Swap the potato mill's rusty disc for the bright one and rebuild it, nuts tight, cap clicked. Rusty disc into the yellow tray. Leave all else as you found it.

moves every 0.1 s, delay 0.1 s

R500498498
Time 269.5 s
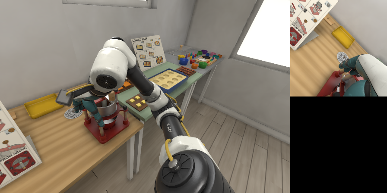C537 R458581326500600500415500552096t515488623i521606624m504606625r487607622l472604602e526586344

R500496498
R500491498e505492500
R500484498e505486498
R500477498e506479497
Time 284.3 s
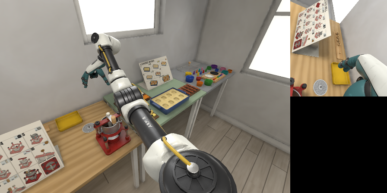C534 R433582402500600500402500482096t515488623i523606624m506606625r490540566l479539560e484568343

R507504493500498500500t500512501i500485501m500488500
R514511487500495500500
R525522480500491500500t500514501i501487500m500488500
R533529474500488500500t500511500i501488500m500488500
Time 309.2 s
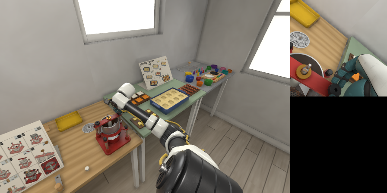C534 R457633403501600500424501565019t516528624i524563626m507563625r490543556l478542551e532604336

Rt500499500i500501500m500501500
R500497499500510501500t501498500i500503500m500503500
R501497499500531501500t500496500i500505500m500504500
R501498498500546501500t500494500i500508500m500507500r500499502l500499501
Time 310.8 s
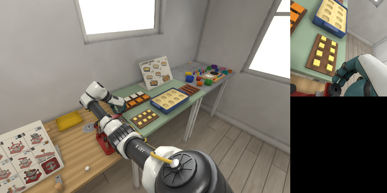C534 R457632404500600500595500533022t514527625i524564626m507565626r491540566l479539560e476597328

R501498498t502508498i499497499m499497498r500500499l500500499
R500498498500495500500t503515496i499496498m499495497r500500497l500500497
R500498498500482500500t503518495i499494498m499493497l501500497
R501497498500468500500t503516496r499500497
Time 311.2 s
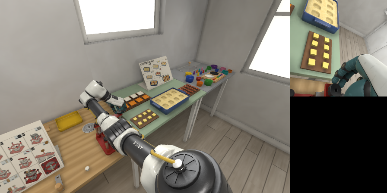C534 R457632404500600500594500533020t514528624i524563625m506564625r491540564l479539558e477599327

R501497498500456500500i499493498r499500497l501501498
R501497499500448500500t500514496i499492498r500500497l500500498
R501497499501444500500r500500497l500500498
R501497499501442500500t499514496r500500497l500500498
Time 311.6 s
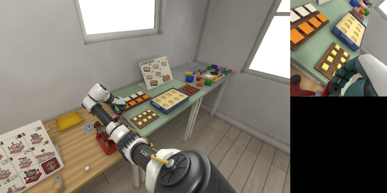C534 R457632404500600499558500582019t516529624i524564625m506563625r490540561l479540555e493614324

R500497499500440500500
R500497499500440500500t498514496r500501497l500501498
R500497499500439501500
R500498498499439501500
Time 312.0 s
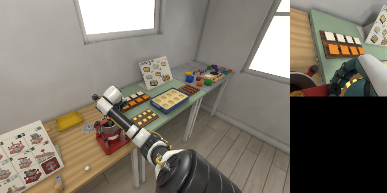C534 R457632404501600500479500598019t516529624i524564625m506563625r490541558l478540553e519614329

R500497498499443501500r500501499l500501499
R499497499499447501500
R499497499499459502500t499508498i499496499m500497499
R499497499500478502500t500501500i500499500m500499500r500499500l500499501
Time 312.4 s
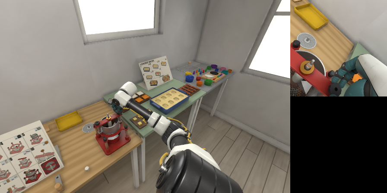C534 R457632403501600500417501556019t515529624i524563625m506563625r490542557l478542551e532603336

R500497499500502501500t501498500i500502500m500502500
R500498499500525500500t501496500i500504500m500504500
R500498499499542500500t500495500i500507500m500506500r500500502l501500501
R500499499500553500500m500505500r500499502l501499504
